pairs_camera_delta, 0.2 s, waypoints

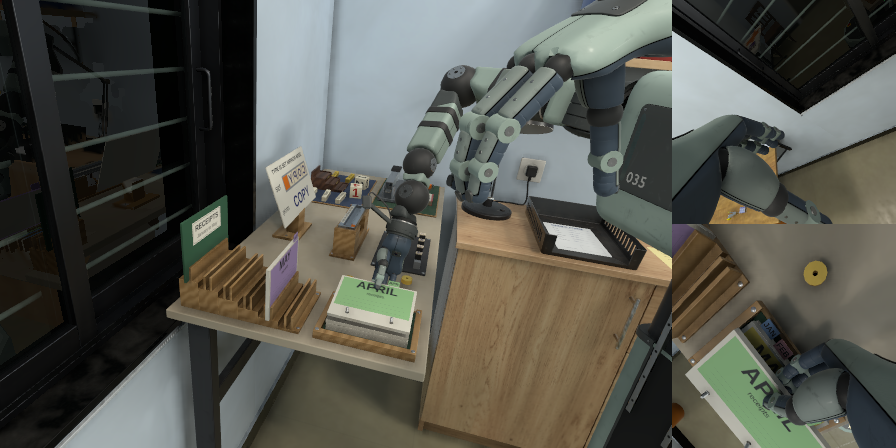R 79 122 817, -31 64 -70, -12 71 70, 2, tips 12 32 105, 17 47 105, 3 46 105, -10 45 102. L 126 -28 264, -8 91 40, 99 1 17, 81, tips 13 10 103, 18 -89 104, 3 -89 105, -11 -90 102. Base. Camera 1315, 8 -91 -40

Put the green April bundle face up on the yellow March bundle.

R: position x=+0 y=+1 z=+0 rotation rx=+2.5 ry=+0.6 rz=-0.8 grip=-2 thumb thumb_x=-2 thumb_y=+17 thumb_z=-7 index index_x=-1 index_y=-9 index_z=-3 middle middle_x=+0 middle_y=-5 middle_z=-2 ring ring_x=+0 ring_y=-2 ring_z=-1 | L: position x=+0 y=+0 z=+0 rotation rx=+0.0 ry=+0.0 rz=+0.1 | base forward=+0 left=+0 turn_left=+0.0
